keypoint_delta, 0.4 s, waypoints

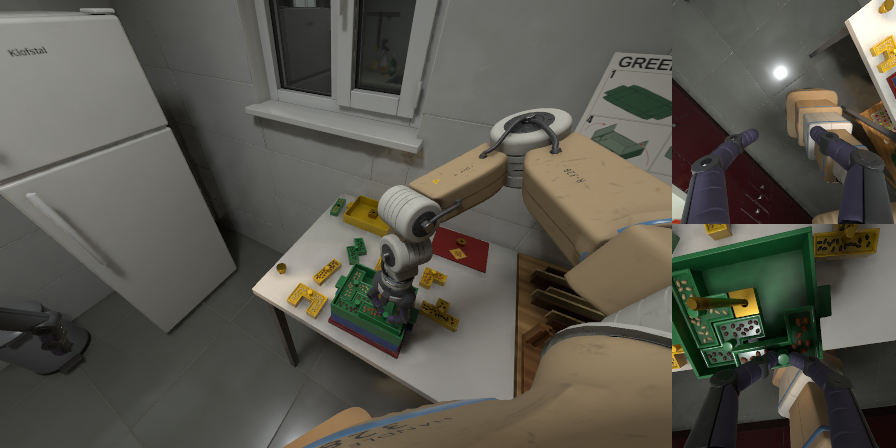R 120 542 265, 1 100 0, 75 0 -66, 9, tips 0 -13 145, 0 12 146. L -379 313 94, 0 100 0, 90 0 44, 59, tips 0 38 146, 0 -38 146. Base. Head -26 43. Camera 1478, 0 68 73, 100 0 0

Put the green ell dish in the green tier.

R502500500507499495494499506t500514494i500479489 L500500500504500502496500498t500500500i500500500 B500500500
